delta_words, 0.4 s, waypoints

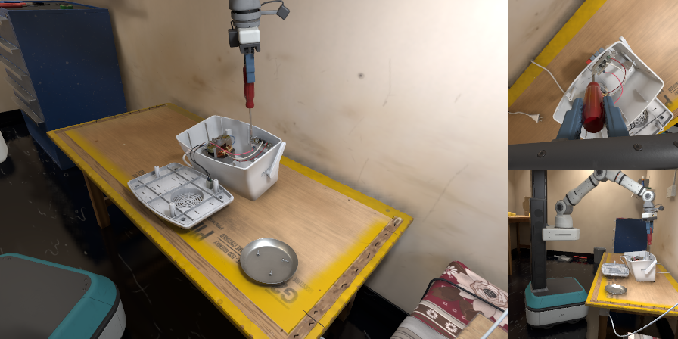R -2 201 794, 10 99 11, 12 10 -99, 25. Base. Camera 528, 2 52 85, 100 -4 0

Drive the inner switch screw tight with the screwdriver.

R down 5 away 1 ccw 1 close 25 B500500500
